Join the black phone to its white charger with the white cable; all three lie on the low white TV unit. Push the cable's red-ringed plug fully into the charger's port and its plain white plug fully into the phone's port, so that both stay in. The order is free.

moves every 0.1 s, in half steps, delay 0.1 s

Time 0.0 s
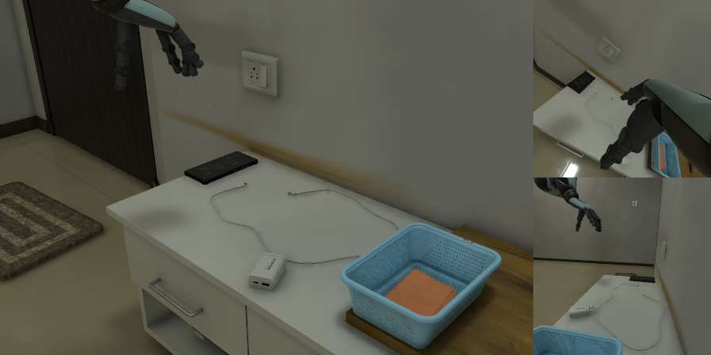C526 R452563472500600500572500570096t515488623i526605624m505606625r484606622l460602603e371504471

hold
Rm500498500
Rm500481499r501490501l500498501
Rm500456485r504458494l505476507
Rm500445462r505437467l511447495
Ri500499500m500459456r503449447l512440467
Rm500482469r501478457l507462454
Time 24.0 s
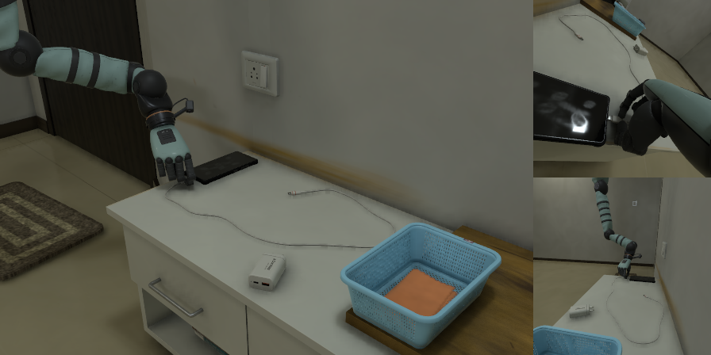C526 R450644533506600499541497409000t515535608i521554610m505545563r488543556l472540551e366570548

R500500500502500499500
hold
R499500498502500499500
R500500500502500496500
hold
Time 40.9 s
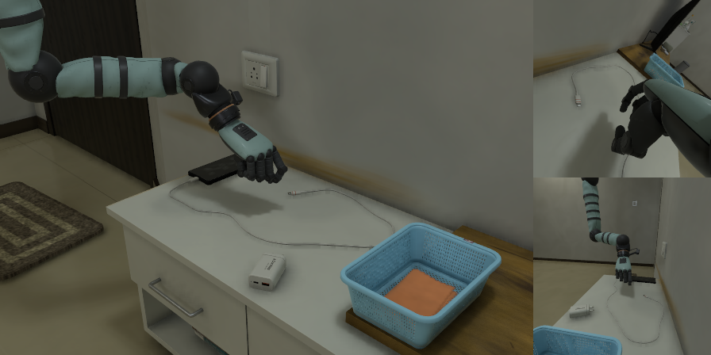C526 R495628504505600503587497452014t516526608i523567610m505543574r489541566l473538559e389572506

R523500518500444500500
R523500518500444500500
R524500519500444500500
R525498518500442500500
R524500516500440500500
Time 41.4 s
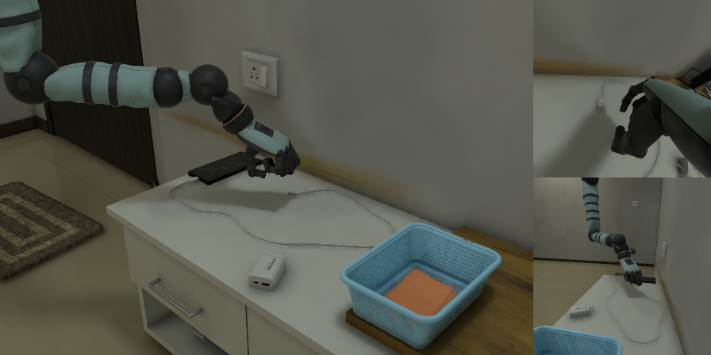C526 R501629508501600503600499498014t516526608i523567610m505543574r489541566l473538559e390572504

R524500516500442500500
R525500518500442500500
R525500518500442500500
R525500518500442500500
R524500516500440500500
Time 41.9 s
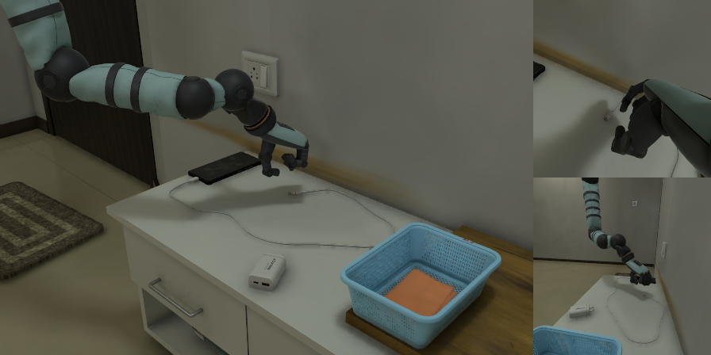C526 R508629514500600501583499556014t516526608i523567610m505543574r489541566l473538559e413567497

R524504516500442500500
R523506515498448501500
R517508511500456500500
R509510508500466500500
R503518503501480502500
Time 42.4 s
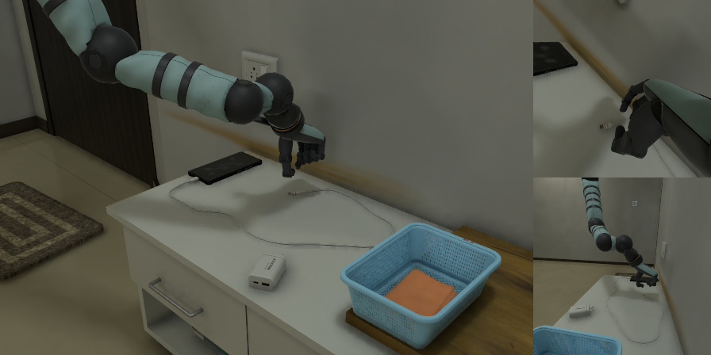C526 R514631518501600500547500588014t516526608i523567610m505543574r489541566l473538559e435556491

R500526503
R500520500500500500500
hold
hold
hold
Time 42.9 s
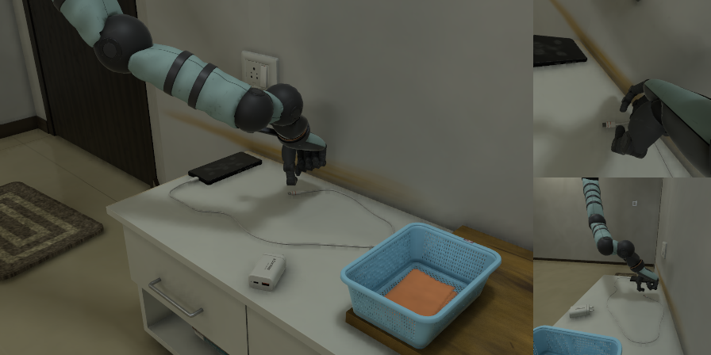C526 R514635518500600500542500591014t516526608i523567610m505543574r489541566l473538559e437554490

hold
hold
R500518500
R500532500
R500532503
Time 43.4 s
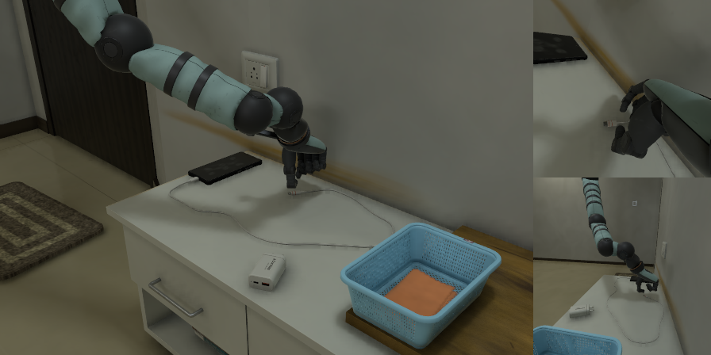C526 R514638518500600500542500591014t516526608i523567610m505543574r489541566l473538559e438553490

R501526502
R500520500
R500514500
R500508500
hold
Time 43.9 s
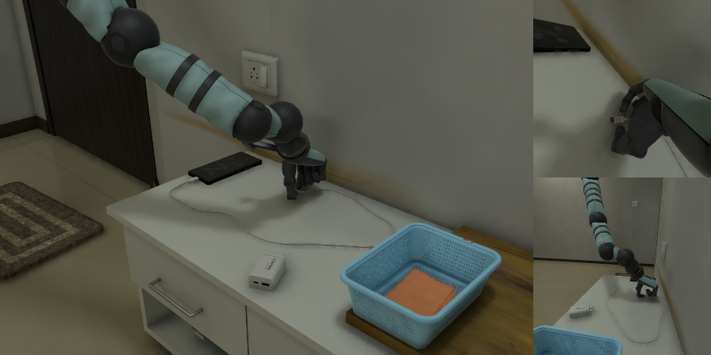C526 R514643518500600500542500591014t516526608i523567610m505543574r489541566l473538559e441552490

R500500500
hold
hold
R500502500
R500504500
hold
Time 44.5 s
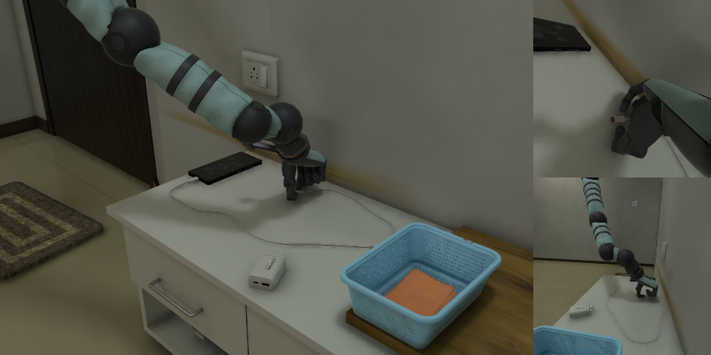C526 R514644518500600500542500591014t516526608i523567610m505543574r489541566l473538559e441552490

R500502500
hold
hold
R500502500t500502500i500499500
Rt500505500i500495500
R500504500
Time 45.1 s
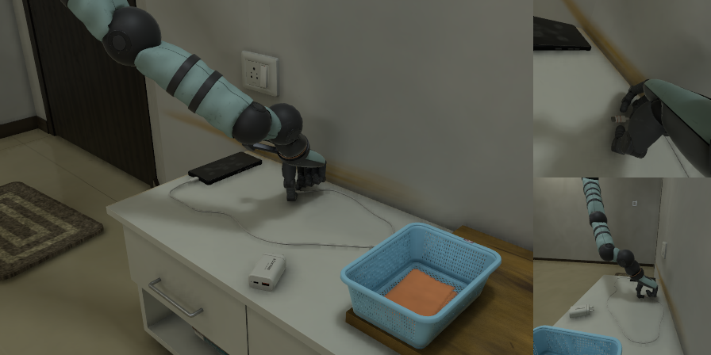C526 R514644518500600500542500591012t516527608i523566609m505543574r489541566l473538559e441551490

R500506500i500496501
Ri500496501
Ri500496501
Rt500502501i500496501
R496504498t500503501i500496501
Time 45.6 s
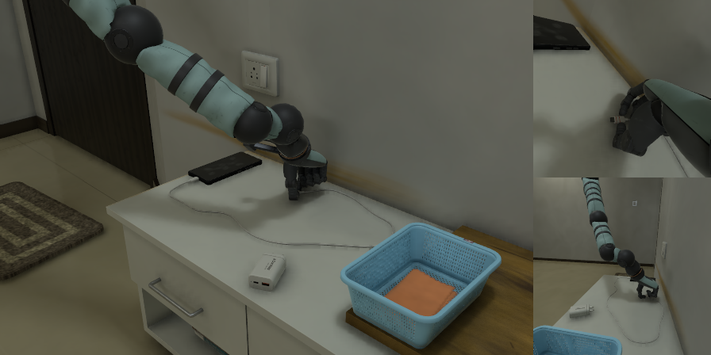C526 R514644518500600500542500591004t516532608i522559609m505543574r489541566l473538559e442551490

Ri500496501
R496504498t499499500i500500501
R496504498t500501499i500498499
Rt500504498i500496497m500500497r500500497l500500497
Rt501505498
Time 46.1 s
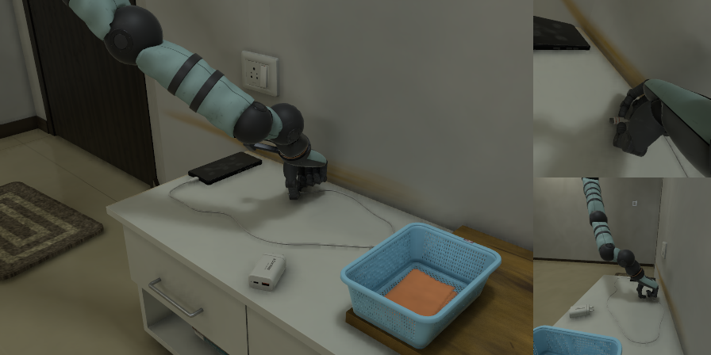C526 R514644518500600500542500591001t516533608i522556609m505543573r489541565l473538559e442551490

R497502500t501506499i500495498m500500497r500500497
Rm500500497r500500497l500500498
Rm500500497l500500498
Rm500500497r500500497l500500498
R497500500t501505498i500494497m500500497r500501497l500501498
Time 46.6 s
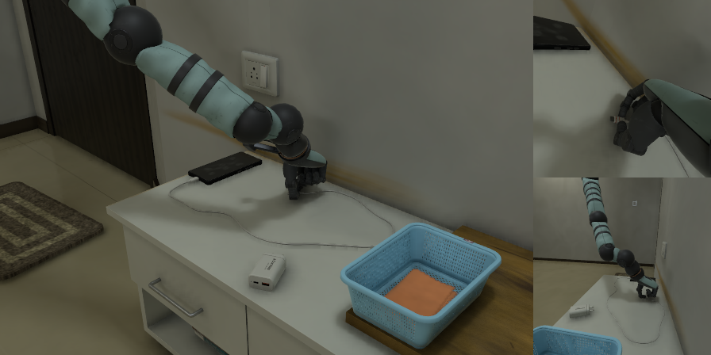C526 R514644518500600500542500591000t516535608i522555609m505543568r489541561l473538555e442551490

R497492500t501506497i500493496m500500497l500501498
R497484500500502500500t500507497i499492496m500500497r500501497l500501498
R493482495500514500500l500501498
R485488492500526500500m500501498r500501498
R478494490500532500500l500501499
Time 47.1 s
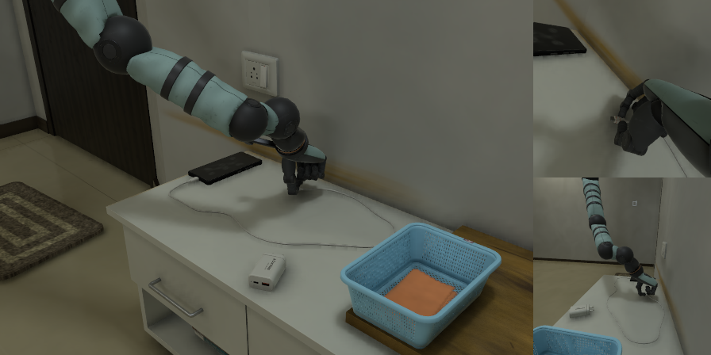C526 R513641517500600500549500587000t515535607i522555610m505543564r488542556l472539552e437555491

R477498488500534500500
R481500487500536500500
R481500487500536500500
R481500487500534500500
R481500487500534500500
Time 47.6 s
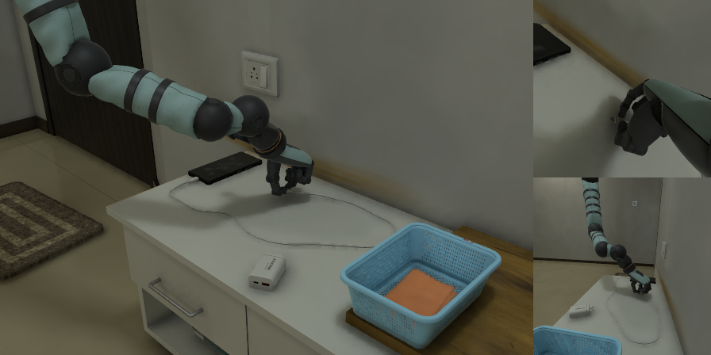C526 R507640513500600500577500564000t515535607i522555610m505544563r488543556l472540551e414567497

R483500489499536498500
R480502488499536498500t502506498i499492495m500501499
R478502490500534500500
R480500488498534501500
R481500487497536500500
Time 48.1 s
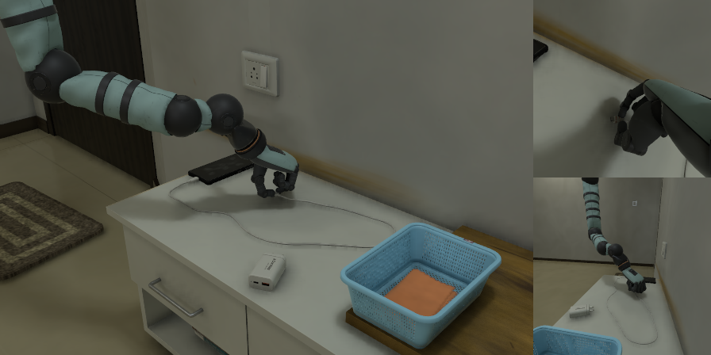C526 R502640510500600500593500538000t515535608i522555610m505545562r488543556l472540551e401570501

R480500488499536498500
R480500488500536500500
R481500487500534500500
R481500487499534498500
R480502488497534500500
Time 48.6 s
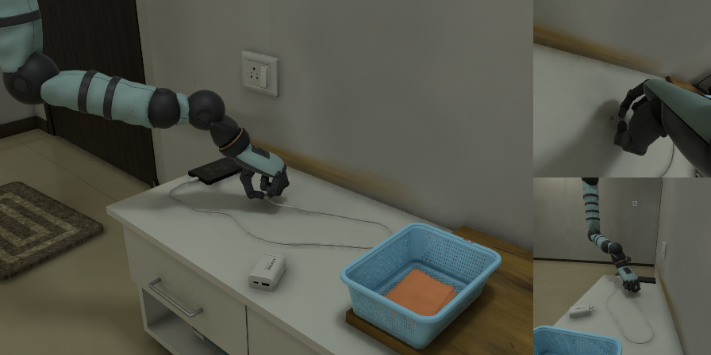C526 R496640506500600500600500501000t515535608i522555610m505545562r488543556l472540551e388572504

R481508490498530501500
R487512490500522500500
R494514492500512500500
R497516497
R500510500
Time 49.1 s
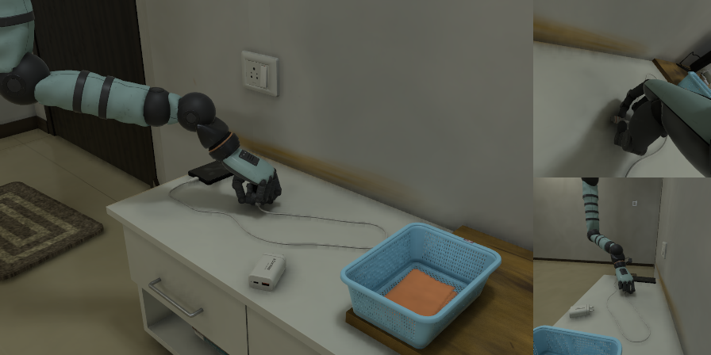C526 R492643504500600500599500483000t515535608i522555610m505545562r488543556l472540551e385572505

hold
hold
Rt502505499i500494496
Rt501502500i500498499
Rt500499500i500501500
hold
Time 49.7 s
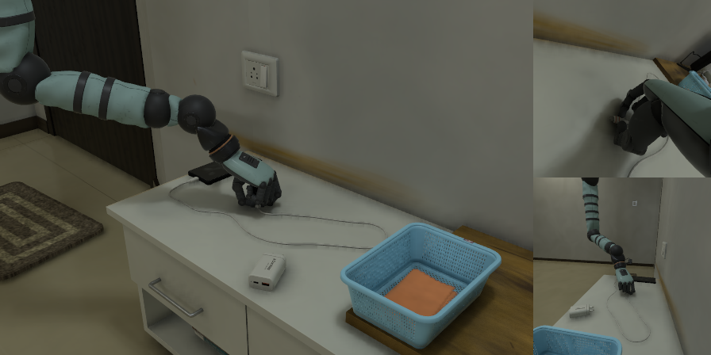C526 R492644504500600500599500484000t516535608i522555610m505545562r488543556l472540551e385572505

Ri500501500
Rt500499500i500501500
Rt500497500i501503500
Rt500493500i501508499m500499503r500499503l500499502
Rm500498507r500498506l500498505
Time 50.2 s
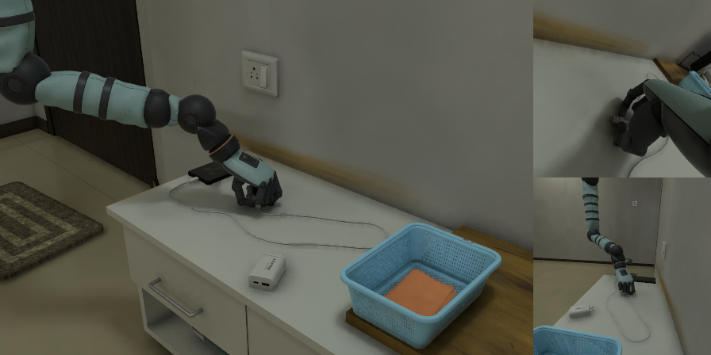C526 R492644504500600500599500484005t515532608i522558610m505545562r488543556l472540551e385572505

Rt500497500m500499508r500497507l501498506
Rm500499507r500499506l500499505
Rm500500505r500500504l500500503
Rr500500503l500500502
Rm500500502
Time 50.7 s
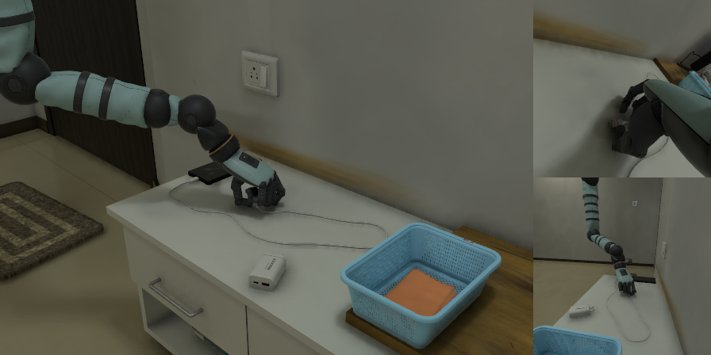C526 R492644504500600500599500484011t515528608i522565609m505543573r489540565l473538558e385572505

hold
hold
R500488500
R500478500
R500474500
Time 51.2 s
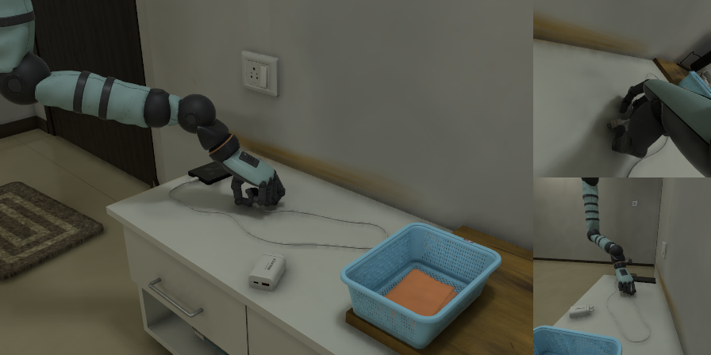C526 R493643504500600500599500484011t515528608i522565609m505543574r489540566l473538559e385572505

R500474500
R501474502
R500476500
R500486500
hold
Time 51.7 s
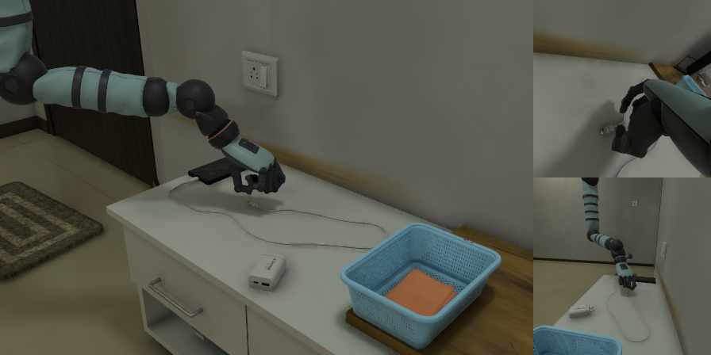C526 R493635504500600500599500484011t515528608i522565609m505543574r489540566l473538559e384572504

hold
R500476500
R500458500
R500470500
R501490502
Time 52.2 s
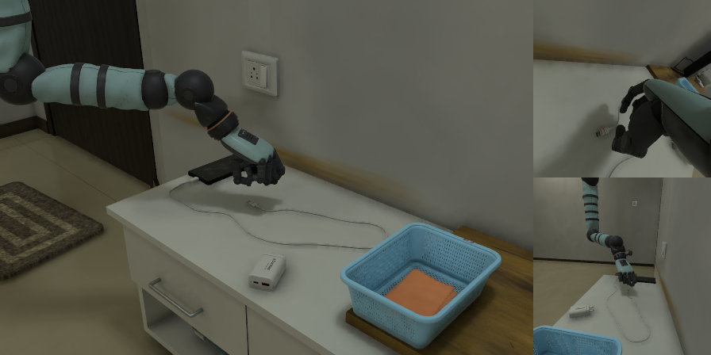C526 R492630504500600500599500484011t515528608i522565609m505543574r489540566l473538559e383572504

hold
hold
hold
Rt500498504i500504506m500500504
Rt499487513i501517515m500502521
Rt499473516i503531515m500523542
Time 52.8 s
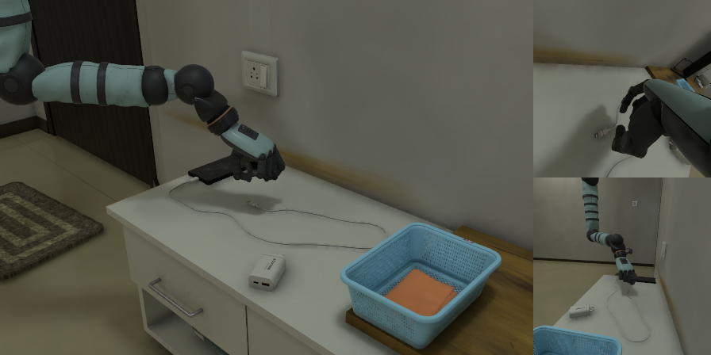C526 R493629504500600500599500484014t515526610i523567613m505543577r489540566l473538559e383572504

Rt500467510i503531508m500555544
Rt501474502i502523500m500554528
Rt501486499m500536509
Rm500518500
Rt500497500
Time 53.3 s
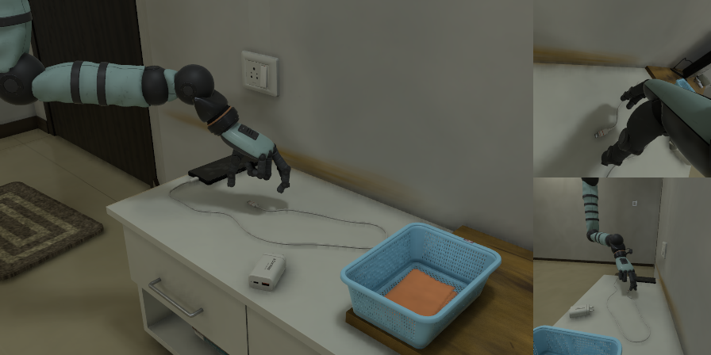C526 R493629504500600500599500484096t515490623i526605624m505598626r489540566l473538559e383572504

hold
R499500493t500506501i499494501m500497500
R502500465504504499500t500510501i499491501m500493500
R504498434509506498500t500513501i499489501m500490500
R505498410512506498500t500511501i499490500m500489500
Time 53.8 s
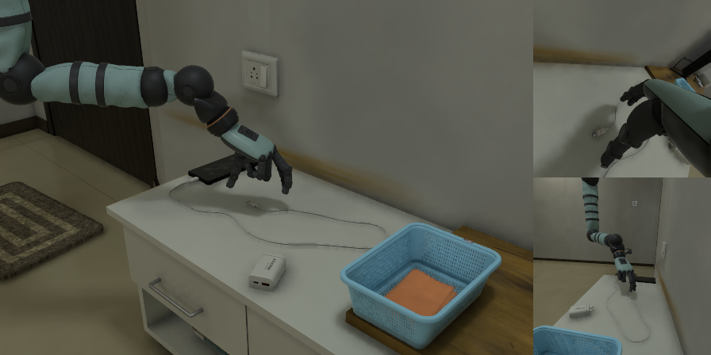C526 R493629502500600501598500482094t515492624i525600625m505603625r489540566l473538559e383572504

R506498398513508497500i500495500m500489500
R506498396513510497500i500496500m500495500
R505496397513508497500t500501498i500497500m500496500
R506498398513508497500t500497500i500496500m500497500
R506498398513508497500t500503500i500495500m500494500r500501498l500500499
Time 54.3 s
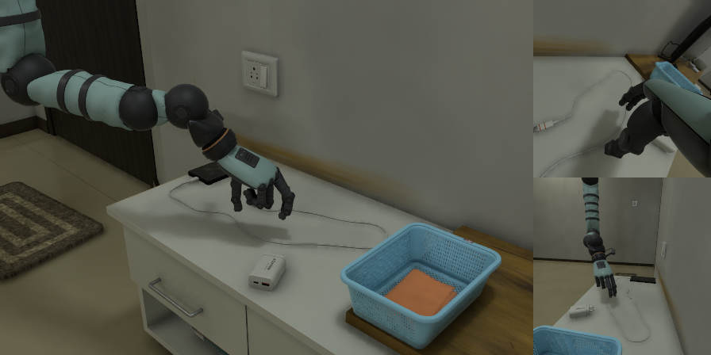C526 R494628475503599513597500475071t515504625i524590625m505590625r489540566l473538559e390572501

R506498398513508497500t500502500i500499500m500499500r500501500l500500501
R504498402513508497500i500499500m500499500l500499500
R504496418510506497500i500502500m500503500r500500501l500500501
R503498435507504496500m500502500
R502500456506504498500
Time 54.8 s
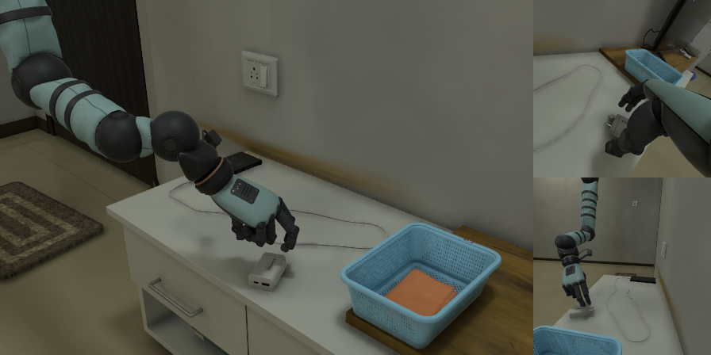C526 R496628448508597524595500468066t516506625i524586625m505587625r489541566l473537559e402569486

R501500470i500501500
R501500483
hold
hold
R500500503
